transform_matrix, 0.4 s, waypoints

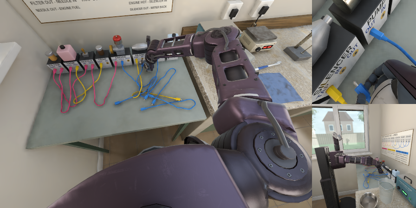R 637 -113 33, 45 70 -55, 12 -66 -74, 1, tips 17 30 89, 15 49 91, 5 37 53, -8 36 47, -18 35 43. Base. Head -19 62. Camera 112 -23 527, 44 -15 -88, -33 -94 0
matrix: 0.883 0.116 0.455 0.637 -0.275 -0.657 0.702 -0.113 0.380 -0.745 -0.548 0.033; gripper: 0.001; thumb: 0.017 0.030 0.089; index: 0.015 0.049 0.091; middle: 0.005 0.037 0.053; ring: -0.008 0.036 0.047; little: -0.018 0.035 0.043
base: 0.000 0.000 0.000
head: -0.339 1.084

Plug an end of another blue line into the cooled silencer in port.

matrix: 0.898 0.080 0.432 0.649 -0.198 -0.805 0.559 -0.118 0.393 -0.588 -0.707 0.029; gripper: 0.000; thumb: 0.019 0.048 0.077; index: 0.019 0.031 0.078; little: -0.018 0.034 0.043
head: -0.337 1.083
